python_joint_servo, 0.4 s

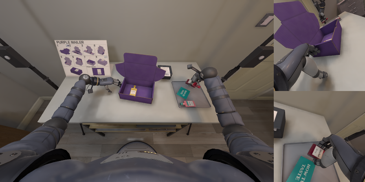R joints 24 39 -11 91 19 -78 47, 595 -427 377, 6 8 -99, 80 -60 0, 43, tips 15 16 124, 21 75 126, 4 75 125, -13 74 121, -28 72 109. L joints 29 30 -22 73 91 -71 -69, 561 172 333, 4 -38 -92, -31 88 -37, 78, tips 15 -1 124, 21 -93 126, 4 -93 125, -12 -94 121, -28 -95 107. Torso joints 743. Base. Head 0 54. Camera 123 0 919, 58 0 -81, 0 -100 0
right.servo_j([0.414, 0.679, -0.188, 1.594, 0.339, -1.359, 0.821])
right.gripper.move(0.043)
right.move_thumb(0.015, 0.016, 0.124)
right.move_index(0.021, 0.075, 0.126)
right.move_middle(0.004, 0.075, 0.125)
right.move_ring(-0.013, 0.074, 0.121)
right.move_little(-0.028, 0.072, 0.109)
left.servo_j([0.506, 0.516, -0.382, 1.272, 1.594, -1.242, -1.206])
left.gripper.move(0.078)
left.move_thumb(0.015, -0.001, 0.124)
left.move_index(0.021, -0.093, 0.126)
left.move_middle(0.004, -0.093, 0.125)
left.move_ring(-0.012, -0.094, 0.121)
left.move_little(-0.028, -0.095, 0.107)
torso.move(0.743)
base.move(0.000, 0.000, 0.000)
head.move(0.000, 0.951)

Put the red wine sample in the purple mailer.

right.servo_j([0.319, 0.735, -0.190, 1.773, 0.520, -1.313, 0.638])
right.gripper.move(0.029)
right.move_thumb(0.015, 0.041, 0.119)
right.move_index(0.021, 0.063, 0.123)
right.move_middle(0.004, 0.067, 0.123)
right.move_ring(-0.012, 0.071, 0.121)
right.move_little(-0.027, 0.072, 0.109)
left.move_thumb(0.014, 0.000, 0.124)
head.move(-0.002, 0.950)
